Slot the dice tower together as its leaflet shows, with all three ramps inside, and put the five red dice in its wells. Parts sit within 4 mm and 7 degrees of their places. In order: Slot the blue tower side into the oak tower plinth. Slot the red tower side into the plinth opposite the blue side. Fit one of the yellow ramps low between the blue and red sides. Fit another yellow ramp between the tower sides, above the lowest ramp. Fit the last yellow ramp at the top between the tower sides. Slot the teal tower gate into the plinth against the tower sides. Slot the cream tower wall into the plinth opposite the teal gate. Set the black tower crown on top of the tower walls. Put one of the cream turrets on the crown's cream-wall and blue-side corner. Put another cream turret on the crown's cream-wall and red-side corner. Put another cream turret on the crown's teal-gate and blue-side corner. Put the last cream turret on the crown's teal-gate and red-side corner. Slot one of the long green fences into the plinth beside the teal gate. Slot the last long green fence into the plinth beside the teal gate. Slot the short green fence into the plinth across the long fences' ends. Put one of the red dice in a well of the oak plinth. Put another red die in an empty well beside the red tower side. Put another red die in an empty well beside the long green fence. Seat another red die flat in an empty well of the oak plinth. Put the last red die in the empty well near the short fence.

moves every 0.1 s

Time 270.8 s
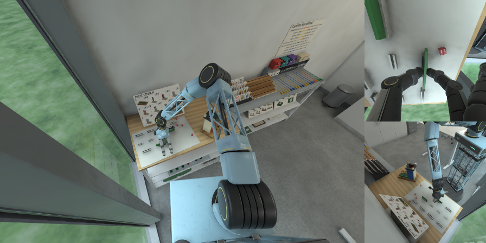C553 R458761392491598485543490410004t500484676i530625656m500512679r470624657e537604389

Rt500504500m500499499
Rt500499500m500498499
Rt500510495i500496503m500481491r500497503
Rt500521489i500493506m500465480r500493506
R500499500t500528484i500493506m500456470r500493506
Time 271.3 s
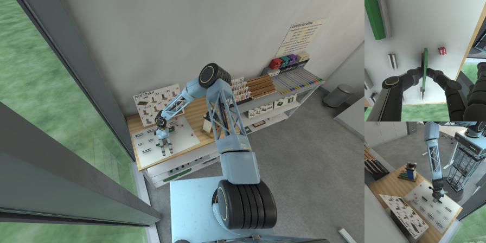C553 R458761392491598485543490410000t500486675i530621660m500509677r470620661e537604389

R500497500i500492506m500458472r500492506
R500495500i500492506m500458472r500492506
R500490500i500492506r500492506
R500485500i500492505r500492505
R500482501i500492505r500492505
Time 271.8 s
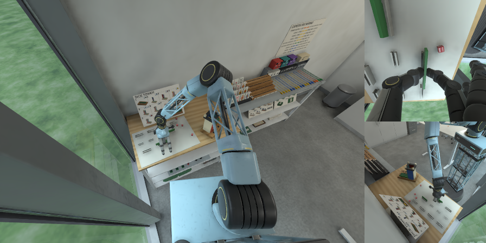C553 R458757392491598485543491410000t500487674i530609669m500509677r470608669e538601388

R501483501i500492505r500492505
R501488500t500526486i500492505r500492505
R500494499i500492504r500493504
hold
Ri500496502
Ri500496501
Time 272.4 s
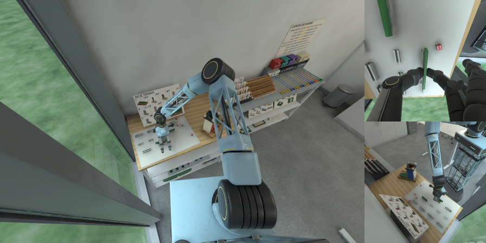C553 R458753392491598485543490410000t500487674i530596676m500509677r470599675e540598388

hold
hold
R508498502
R517494506
R528489512
R535484518
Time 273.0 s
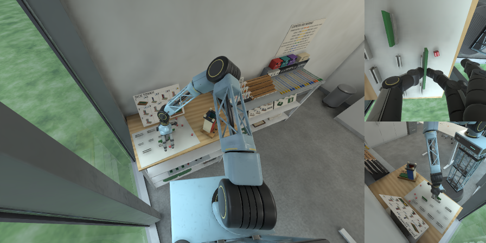C553 R466750396491599485543491410000t500487674i530594676m500509677r470598675e545595387

R542478524
R546473529
R548469533
R548468534
R546467536
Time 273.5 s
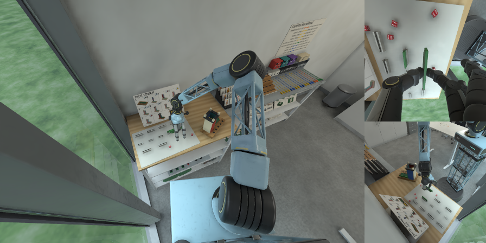C553 R488735411491598485543491410000t500487674i530594676m500509677r470598675e568588383

R545467536
R545468536
R546468536
R546468536
R546469536
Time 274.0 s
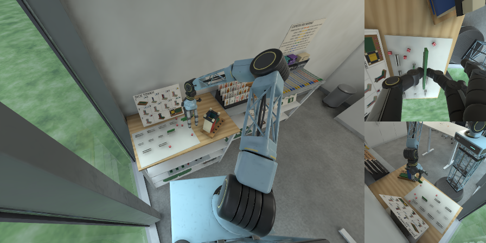C553 R511719429491598485543491410000t500487674i530594676m500509677r470598675e586583377

R547470536
R548472536
R550473535
R551476534
R553479533500498500500
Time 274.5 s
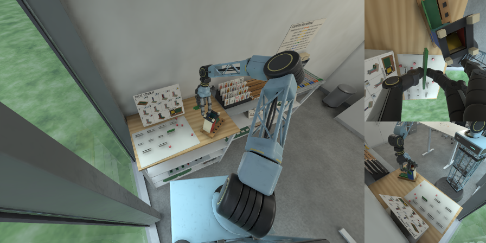C553 R536705447490598485543491410000t500487674i530594676m500509677r470598675e598583371

R555484531500496499500
R558492528499493499500
R560500524500490499500e513515499
R559515516500488499500
R556528507500488499500
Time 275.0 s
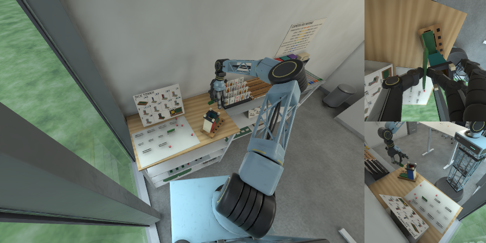C553 R566705459493598483557490418000t500487674i530594676m500509677r470598675e606590370

R547543497500488499500
R538551491500488499500
R527558486500489499500
R519560483501490499500
R510559482501490499500
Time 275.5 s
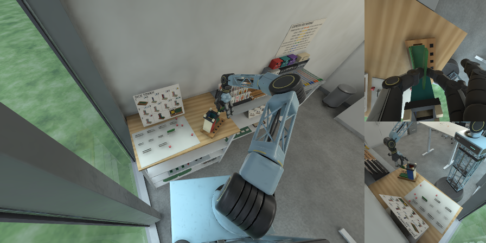C553 R582732453497598482571489431000t500487674i530594676m500509677r470598675e614606370

R505555483501491499500
R500547487500492500500
R498538490500494500500
R498525493500496500500
R498515496
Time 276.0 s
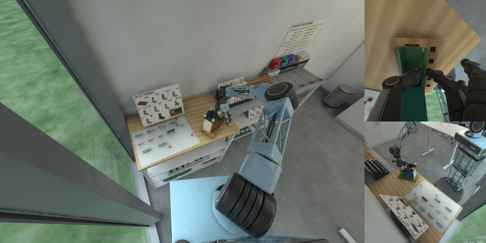C553 R582752448499598481579489439000t500487674i530594676m500509677r470598675e615617371

R498507498501499499500
R499504499
hold
hold
hold
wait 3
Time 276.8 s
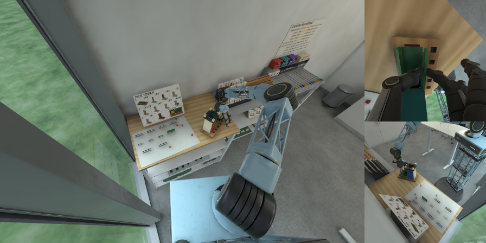C553 R581753447500598482579489440000t500487674i530594676m500509677r470598675e615618371

hold
R499500499
R498501497
R497502496
R497502496
R498502498
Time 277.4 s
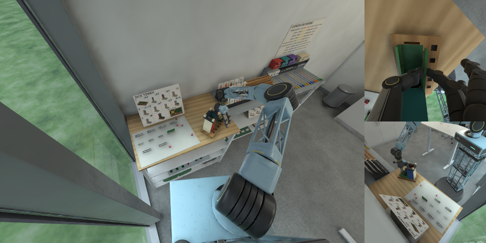C553 R580754446500598482579489440000t500487674i530594676m500509677r470598675e615618371

R500503499
R500505499
R500506499
R500506500
R500506500
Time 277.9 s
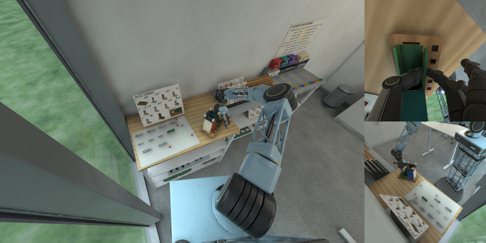C553 R580757446500598482579489440000t500487674i530594676m500509677r470598675e615620371

R500506500
R500506500
R500506500
R500506500
R500506500
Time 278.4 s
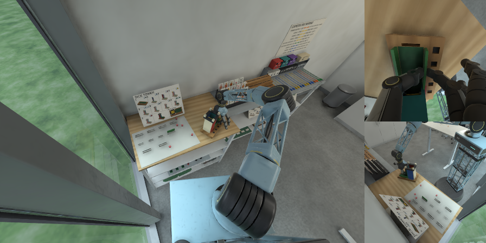C553 R580760446500598482579489440000t500487674i530594676m500509677r470598675e614622372

R500505500
hold
R500501500
hold
hold
R500500500
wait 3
Rt500521489m500465479r500499500
Rt500508497m500485494
Rt500499500m500499500r500501500
Rm500501500r500501500
hold
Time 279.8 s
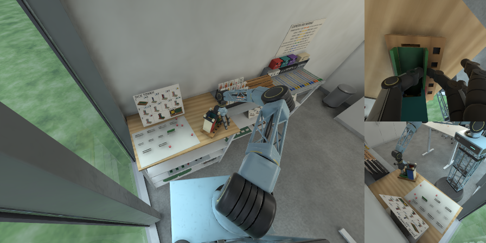C553 R580761446500598482579489440003t500485675i530594676m500511678r470599675e614623372

Rt500500499m500500499
Rt500497500i500504498m500502499r500503498
Rt500493500i500512495m500507499r500510494
Rt500491501i500519490m500508500r500515491
Rt500491502i500516490m500506501r500519487
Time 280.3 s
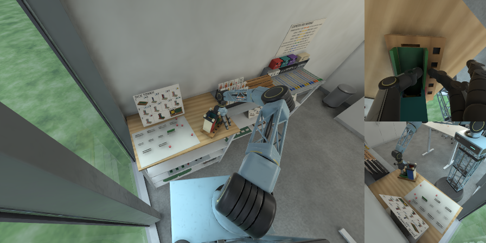C553 R580761446500598482579489440015t500480674i530608669m500518677r470610669e614623372

R500499500t500492502i500516489m500502501
R499492500t500493502i500512491r500510492
R499484500t500494502i500510493r500506495
R500479500t500500501r500504496
R500481499t500504500i500503498
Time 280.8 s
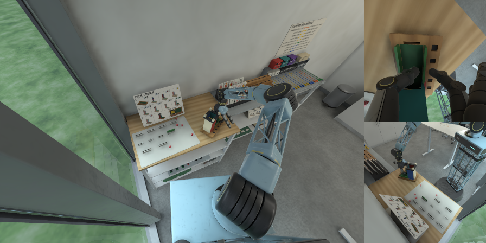C553 R580754446500598482579489440022t500474677i530624658m500519678r470623658e615619371

R500488500t500506500r500502498
Rt500505499
R500499500i500501499
hold
hold
R498492503t500497500m500503500
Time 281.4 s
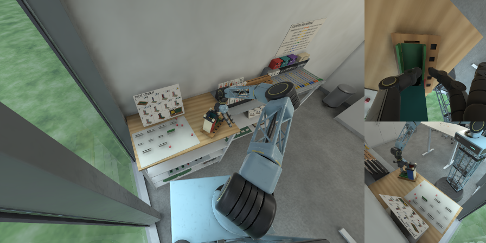C553 R580752446500598482579489440017t500479676i530623658m500519678r470625656e615617371

R494484506t500493500m500507500
R488473512
R482466517
R475458523t500498500
R470454527
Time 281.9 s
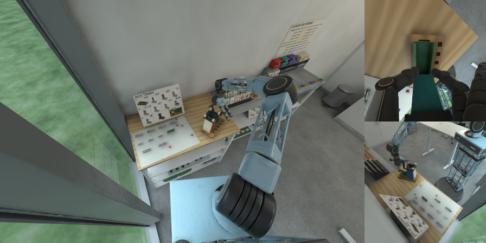C553 R572736454500598482579489440030t500472676i530623658m500526678r470625657e610610373

R464453528
R460456527
R454459524
R450464520
R443474513501504500500
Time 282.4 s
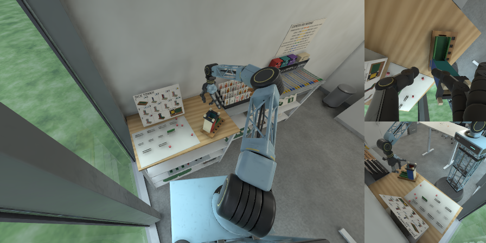C553 R550715466500598482579489439030t500472676i530623658m500526678r470625657e595604380

R440485505502509499500
R438499493504515497500
R439510483505519496500
R443521474505521496500
R447526471504520496500
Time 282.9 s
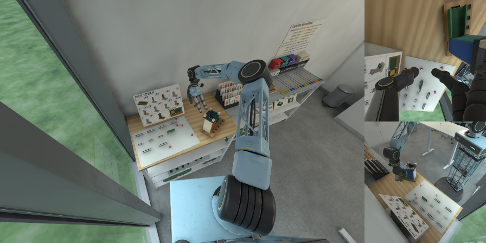C553 R520719460502599488557489418030t500472676i530623658m500526678r470625657e580598383

R452531468503517496500e470492505
R453532466503514497500
R455533465502508498500
R456533464
R457534464
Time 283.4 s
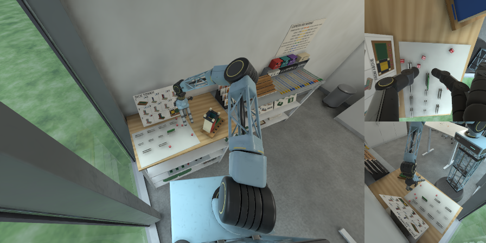C553 R497735442505599491542490410030t500472676i530623658m500526678r470625657e565597386

R457533464
R459532465
R462530467
R467525473
R474520478
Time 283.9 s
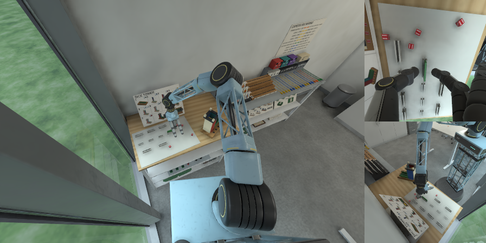C553 R478750426505599491542490410030t500472676i530623658m500526678r470625657e551603389

R482514485
R490509492
R495504497
R498502499
hold
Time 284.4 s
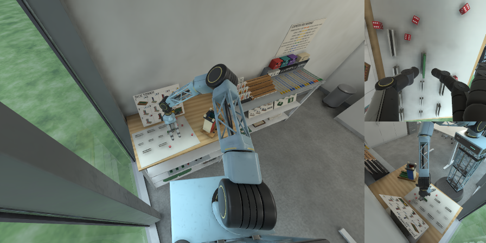C553 R474754423505599491542490410030t500472676i530623658m500526678r470625657e546606390

hold
R500500500
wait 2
R500505500500501500500t500503500m500496500
R500511500t500505500m500495500
R500516500m500495500
R500516500t500505500m500494500
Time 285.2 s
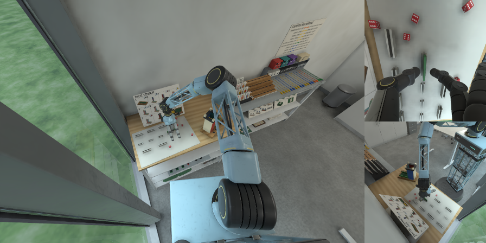C553 R474758423504599491542490410022t500476676i530623658m500522678r470625657e545609390

R500512500t500505500m500495500
R500507500t500505500m500495500
Rt500505500m500494500
R501501500t500505500m500494500
Rt500505500m500494500
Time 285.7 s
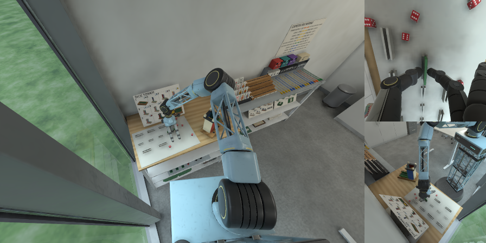C553 R474761423504599491542490410008t500483676i530623658m500514678r470625657e545612391

Rt500505500m500494500
Rt500505500m500498499
Rt500505498i500501499m500490496r500499501
Rt500515492i500498502m500473485r500494506
Rt500525486i500494505m500459474r500493506
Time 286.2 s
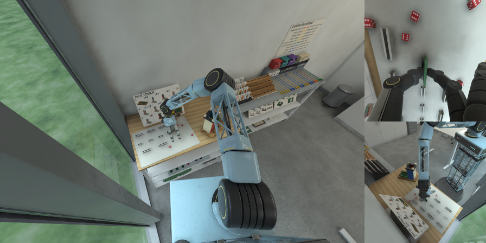C553 R474761423504599491542490410001t500486676i530622659m500510678r470624658e545612391

Rt500528484i500491507m500457470r500493506
Ri500491507m500457471r500492506
R500498500i500494505r500492506
R500495500i500497502r500492506
R500489500r500492505
